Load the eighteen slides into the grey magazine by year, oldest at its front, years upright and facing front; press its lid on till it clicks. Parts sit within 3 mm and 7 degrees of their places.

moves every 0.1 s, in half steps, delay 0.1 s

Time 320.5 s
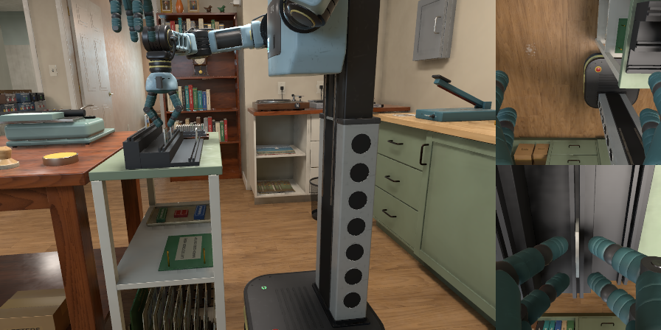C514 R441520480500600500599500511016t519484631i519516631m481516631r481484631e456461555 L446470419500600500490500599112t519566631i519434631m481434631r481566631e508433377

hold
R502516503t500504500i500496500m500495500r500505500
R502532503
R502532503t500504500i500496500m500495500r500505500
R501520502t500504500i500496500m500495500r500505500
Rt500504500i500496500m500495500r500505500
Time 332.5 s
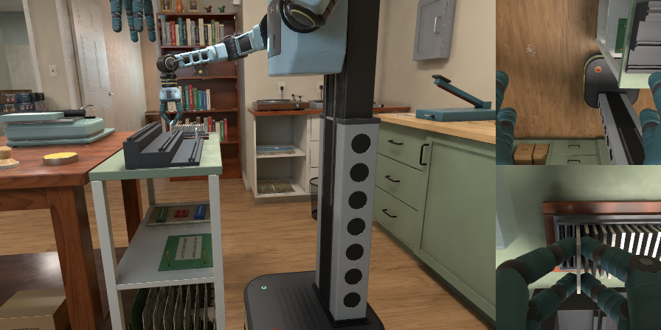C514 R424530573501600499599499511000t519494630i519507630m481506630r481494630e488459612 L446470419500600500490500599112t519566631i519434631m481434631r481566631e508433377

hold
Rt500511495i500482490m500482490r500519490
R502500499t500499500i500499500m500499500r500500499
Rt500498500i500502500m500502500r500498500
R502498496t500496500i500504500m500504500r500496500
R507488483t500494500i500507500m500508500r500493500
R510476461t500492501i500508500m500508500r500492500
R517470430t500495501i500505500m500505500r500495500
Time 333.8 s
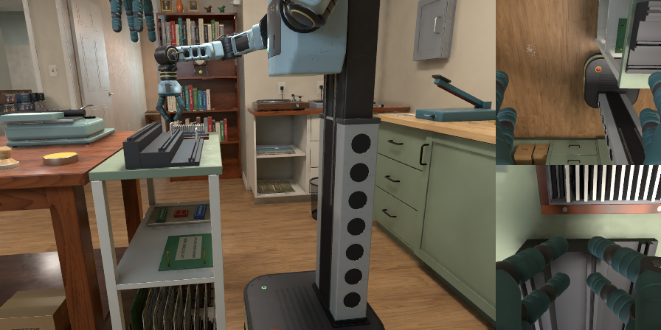C514 R428524553500600500599500510015t519484631i519516631m481516631r481484631e481459607 L446470419500600500490500599112t519566631i519434631m481434631r481566631e508433377

R526476384e443496442
R526476384
R528480383
R526486387
R522500406
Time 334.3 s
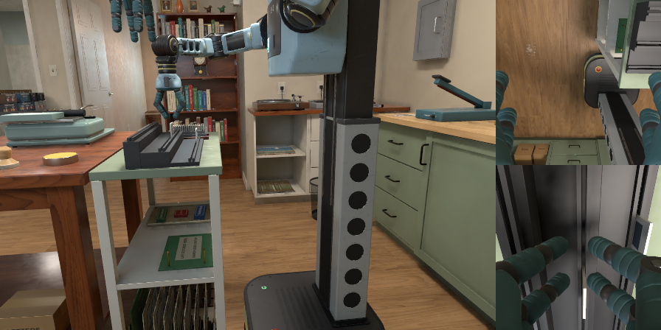C514 R434519526500600500599500510015t519484631i519516631m481516631r481484631e469459594 L446470419500600500490500599112t519566631i519434631m481434631r481566631e508433377

R516512433
R511514463
hold
hold
R501500502
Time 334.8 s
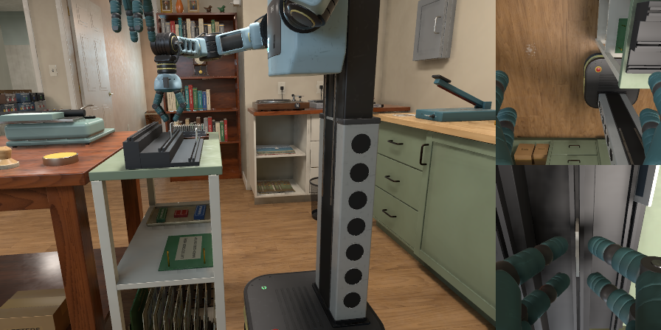C514 R437520512500600500599500510015t519484631i519516631m481516631r481484631e463461584 L446470419500600500490500599112t519566631i519434631m481434631r481566631e508433377

hold
R501502502t500505500i500496500m500495500r500504500
R501518502
R501532502t500505500r500504500
R501532502t500505500i500496500m500495500r500504500
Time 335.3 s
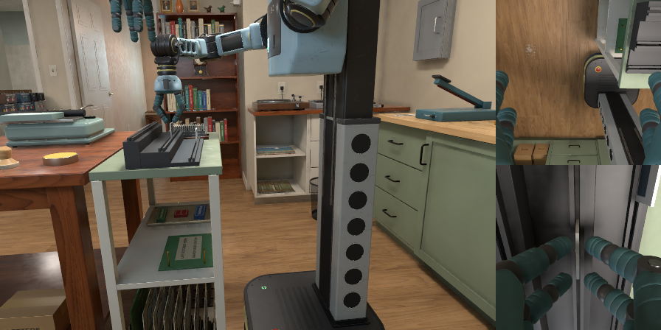C514 R437522512500600500599500510008t519488631i519513631m481512631r481487631e463461584 L446470419500600500490500599112t519566631i519434631m481434631r481566631e508433377

R501520502t500505500i500496500m500495500r500504500
Rt500505500i500496500m500495500r500504500
R501498502t500502500i500496500m500495500r500505500
R504472502t500500499i500501500m500501500r500505500
R501446509t500506497i500494497m500492496r500506497
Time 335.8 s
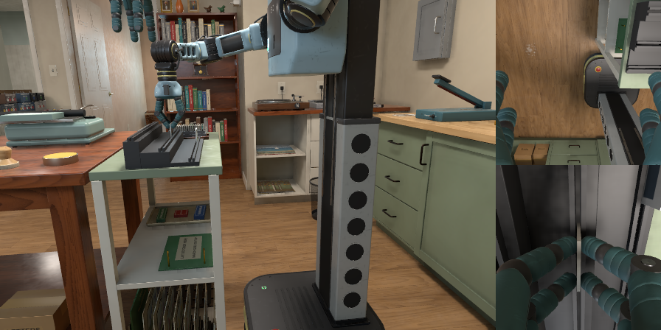C514 R437525512500600500599500510001t519492632i519509631m481508632r481491631e463463584 L446470419500600500490500599112t519566631i519434631m481434631r481566631e508433377

R493440539t500515492i500480489m500478488r500519489
R484452575t500522487i500468479m500466477r500530479
R477476606t500523486i500466476m500465475r500533476
R472492624
R471504630e558490572
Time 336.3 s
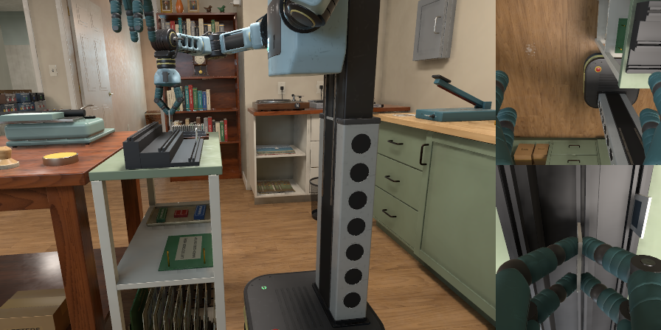C514 R434516526500600499599500510000t519495630i519508630m481506631r481494630e468459592 L446470419500600500490500599112t519566631i519434631m481434631r481566631e508433377

R471508630e555488561
R471510630
R471510630
R471512630
R473512626
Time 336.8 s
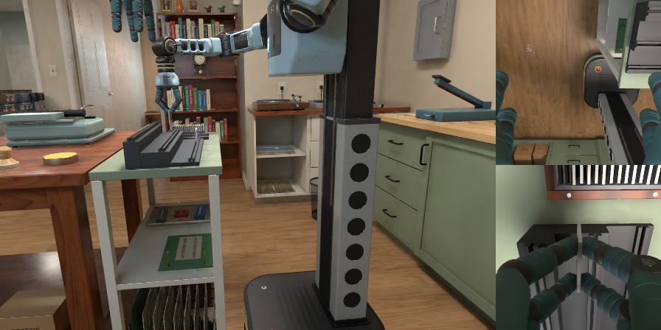C514 R426518555500600499599500510000t519495630i519508630m481506631r481494630e481457607 L446470419500600500490500599112t519566631i519434631m481434631r481566631e508433377

R477514604
R484516575
R491512540
hold
hold
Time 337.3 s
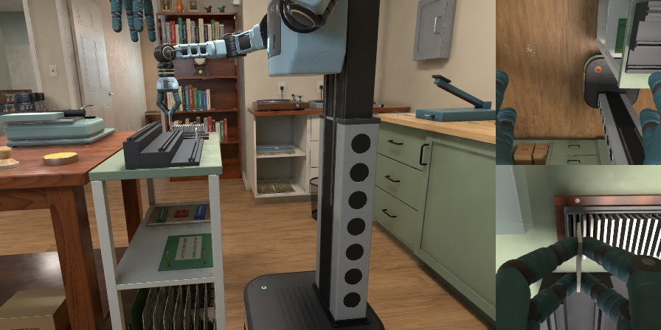C514 R422521573500600499599500511000t519495630i519508630m481506631r481494630e488457612 L446470419500600500490500599112t519566631i519434631m481434631r481566631e508433377

R503498500
R503498500501500502500
Rt500521488
hold
R502502499
R502518499499498498500
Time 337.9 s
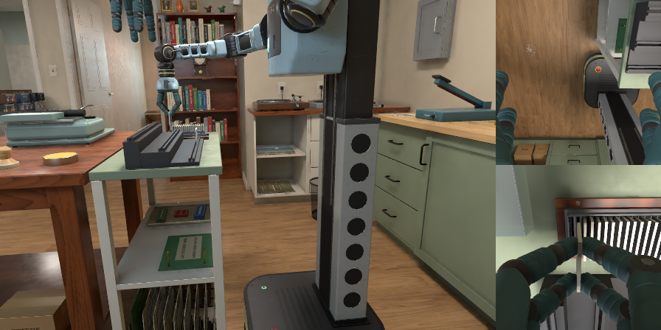C514 R422521573500600500599500510000t519495630i519508630m481506631r481494630e488457612 L446470419500600500490500599112t519566631i519434631m481434631r481566631e508433377

R500536497498494497500
R502544499
R502538499
R502528499
R503518500
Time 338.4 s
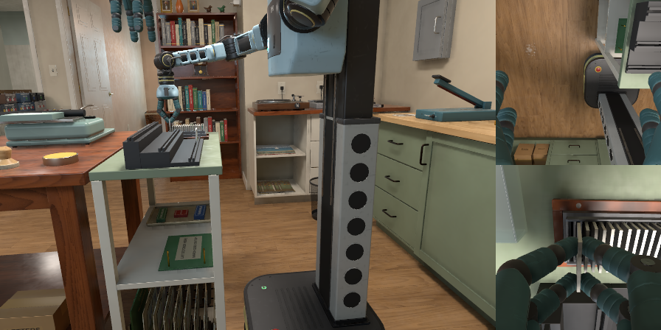C514 R422528573501600499599499513000t519495630i519508630m481506631r481494630e487459611 L446470419500600500490500599112t519566631i519434631m481434631r481566631e508433377

R503510500
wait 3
Rt500516492i500474484m500473483r500526483
Rt500506498i500490496m500490496r500510496
Rt500499500i500501500m500501500r500499500
R503498498t500497500i500503500m500503500r500497500
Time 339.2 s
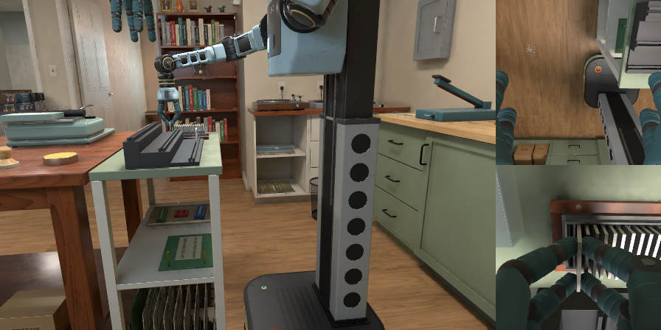C514 R422530573501600499599499513000t519494631i519508631m481507631r481493631e487460611 L446470419500600500490500599112t519566631i519434631m481434631r481566631e508433377

R513490484t500495499i500505499m500505499r500495499
R526482467t500491500i500508500m500508500r500492500
R546478441i500506500m500507500
R561478420500502500500t500495501i500503501r500496501
R571482406500502500500m500502500e492494496
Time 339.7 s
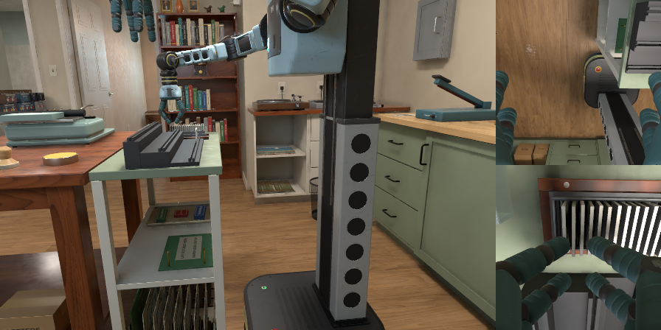C514 R427528566501600499599499513015t519485631i519516631m481515631r481485631e487460611 L446470419500600500490500599112t519566631i519434631m481434631r481566631e508433377

R575486401500502500500
R577488400500502500500
R577490400
R578494402500502500500
R573500405
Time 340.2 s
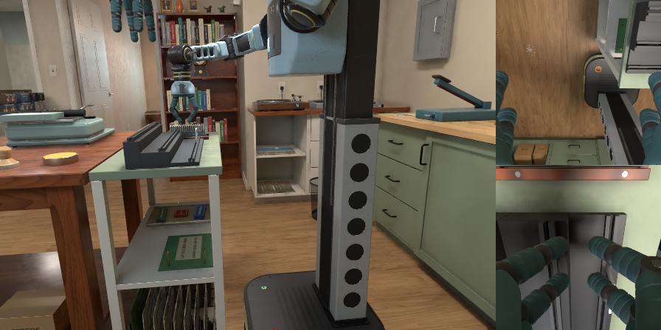C514 R443525545500600500599500511016t519484631i519516631m481516631r481484631e484459610 L446470419500600500490500599112t519566631i519434631m481434631r481566631e508433377

R561510423
R544520445
R527518469
hold
hold
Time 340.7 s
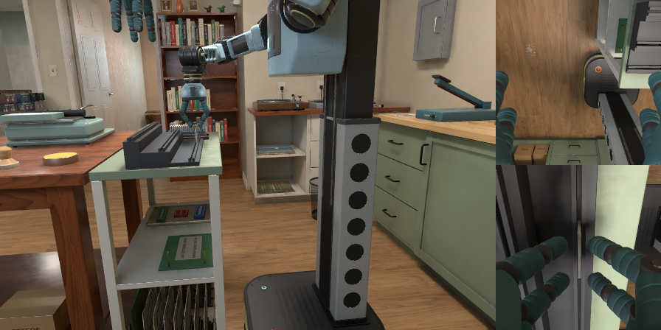C514 R454528531500600500599500511016t519484631i519516631m481516631r481484631e478463603 L446470419500600500490500599112t519566631i519434631m481434631r481566631e508433377

hold
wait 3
R501500502
hold
R501500502
hold
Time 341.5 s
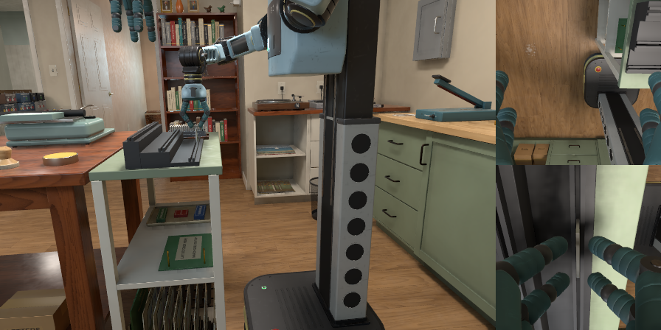C514 R454528531500600500599500511016t519484631i519516631m481516631r481484631e478463603 L446470419500600500490500599112t519566631i519434631m481434631r481566631e508433377

hold
R503518500t500505500i500495500m500495500r500506500
R503534500
R503534500t500505500i500495500m500495500r500506500
R500520500501502502500t500505500i500495500m500495500r500506500
R501508502t500505500i500495500m500495500r500506500
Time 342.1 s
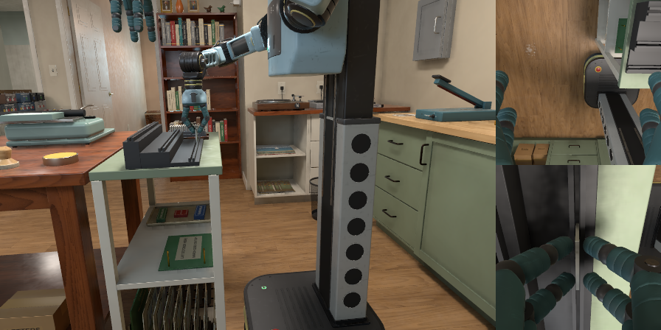C514 R454533531500600500599500511006t519489631i519511631m481512631r481490632e477465603 L446470419500600500490500599112t519566631i519434631m481434631r481566631e508433377

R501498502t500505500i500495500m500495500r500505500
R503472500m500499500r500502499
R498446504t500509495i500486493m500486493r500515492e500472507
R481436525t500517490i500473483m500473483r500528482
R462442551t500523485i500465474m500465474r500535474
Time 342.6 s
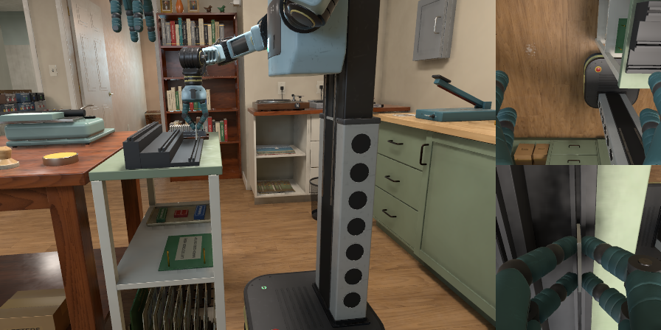C514 R453527531499600500600501510000t519494631i519508631m481508631r481494631e477463603 L446470419500600500490500599112t519566631i519434631m481434631r481566631e508433377

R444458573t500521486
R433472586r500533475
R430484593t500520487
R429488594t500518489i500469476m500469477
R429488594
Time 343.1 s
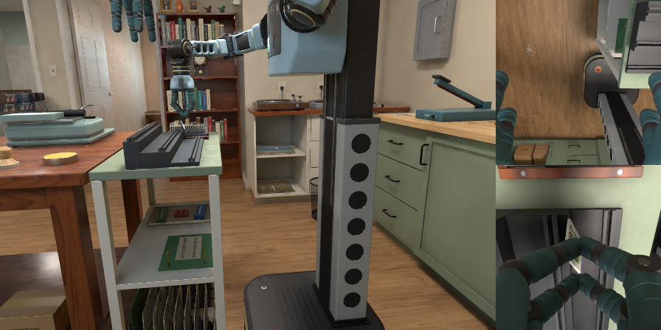C514 R440520548500600500599500510000t519497628i519505630m481505629r481497630e484458609 L446470419500600500490500599112t519566631i519434631m481434631r481566631e508433377

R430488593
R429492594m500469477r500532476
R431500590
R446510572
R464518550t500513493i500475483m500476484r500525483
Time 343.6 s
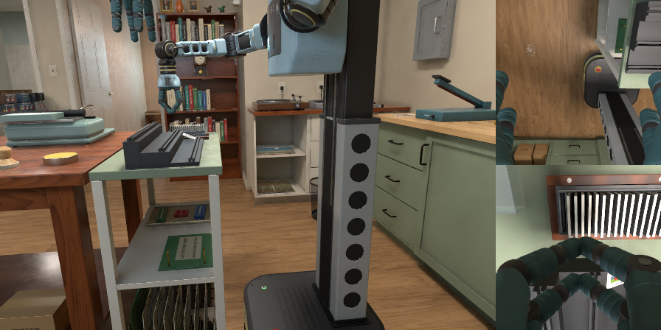C514 R424519569500600500600500510000t519497628i519506630m481505630r481496630e487457612 L446470419500600500490500599112t519566631i519434631m481434631r481566631e508433377

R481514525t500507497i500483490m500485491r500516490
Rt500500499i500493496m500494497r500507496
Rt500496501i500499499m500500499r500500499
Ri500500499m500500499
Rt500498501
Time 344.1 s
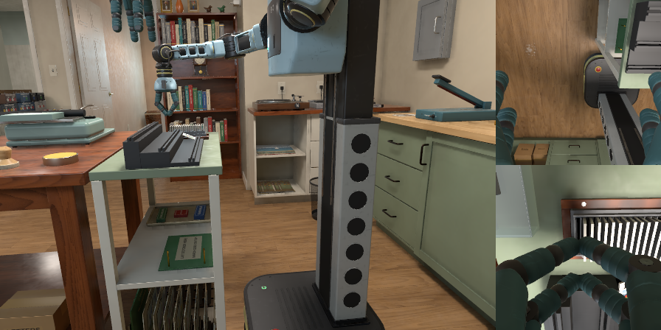C514 R420521573500600500599500510000t519494629i519507630m481508630r481494630e486458611 L446470419500600500490500599112t519566631i519434631m481434631r481566631e508433377

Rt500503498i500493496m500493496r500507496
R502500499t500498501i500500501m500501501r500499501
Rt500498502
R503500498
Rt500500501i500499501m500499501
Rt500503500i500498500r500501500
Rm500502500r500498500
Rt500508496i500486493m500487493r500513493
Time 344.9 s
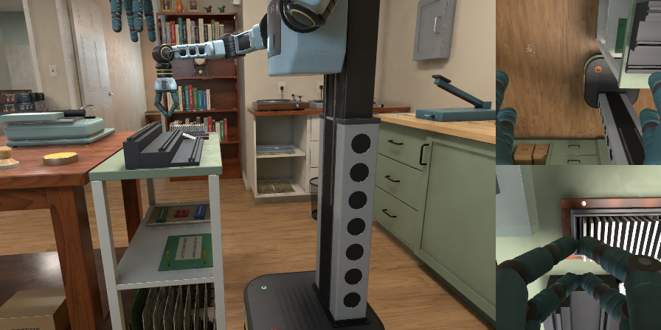C514 R420521573500600500599500510000t519492631i519507631m481509631r481493631e486458611 L446470419500600500490500599112t519566631i519434631m481434631r481566631e508433377

Rt500517490i500473483m500474484r500526484
R507498495502508499500t500512493i500479487m500479488r500521488
R515498487505524497500t500493499i500501497m500501498r500498498
R527498476507544493500t500475502i500527501m500526502r500472502
R538500466510562490500t500470502i500537502m500535502r500465502e482496488
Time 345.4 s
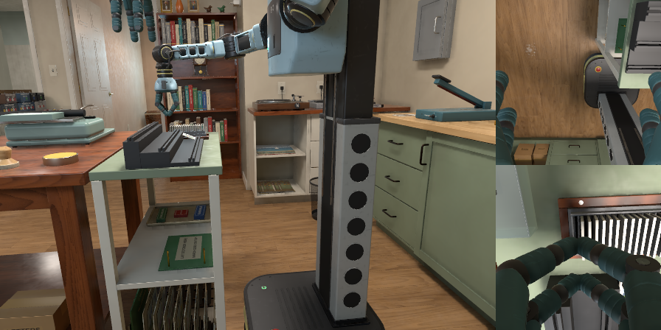C514 R421521572501600502600499505000t519493629i519504630m481507629r481495629e486458611 L446470419500600500490500599112t519566631i519434631m481434631r481566631e508433377

R544500462514572488500t500473501i500532502m500530502r500468502
R546498458516576489500r500482500
R549498458515578487500
R547498460515578487500t500498500
R549500461515580487500i500501500m500500499r500499500
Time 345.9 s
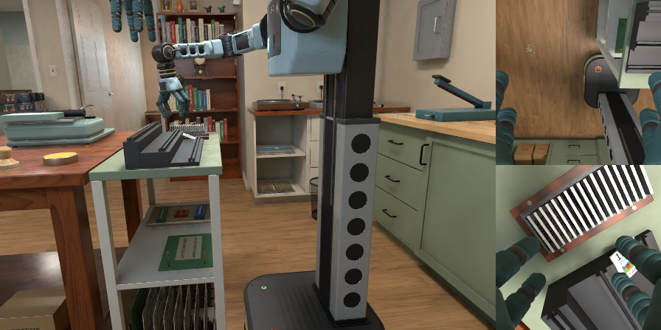C514 R430521564511599509588494453063t519460631i519539631m481539632r481461631e483458608 L446470419500600500490500599112t519566631i519434631m481434631r481566631e508433377

R547500460515580487500t500501500
R547502460515580487500i500499500m500499500r500501500
R547504460515578487500
R545510463514572488500
R543520467512562489500
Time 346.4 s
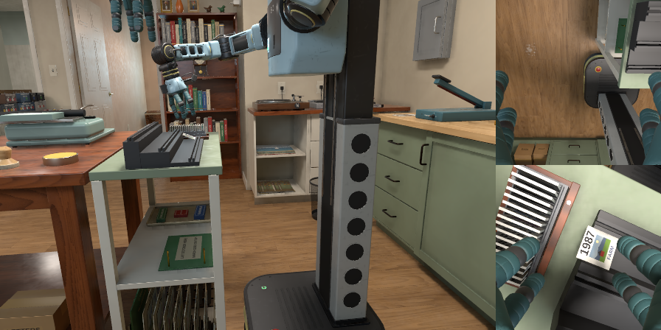C514 R441521555526596509544496410063t519461631i519540631m481539631r481460631e479459605 L446470419500600500490500599112t519566631i519434631m481434631r481566631e508433377

R535528473509548491500
R525530483507530495500
R511526492503516498500
hold
hold
